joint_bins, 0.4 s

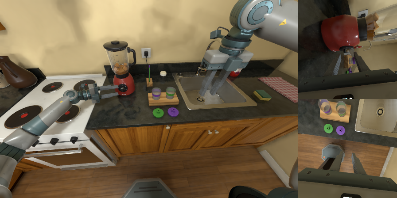R joints 109 55 -79 125 -65 105 -107, 445 -271 279, 0 0 -100, 3 -100 0, 36. L joints 38 50 -40 94 -58 40 -156, 697 201 96, 44 -87 -21, 6 -20 98, 54. Torso joints 738. Base. Head -3 45. Camera 137 -4 556, 71 -4 -71, -5 -100 0

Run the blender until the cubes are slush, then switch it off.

128 128 128 128 128 128 128 72 135 118 121 123 119 124 133 107 128 128 128 128 128 128
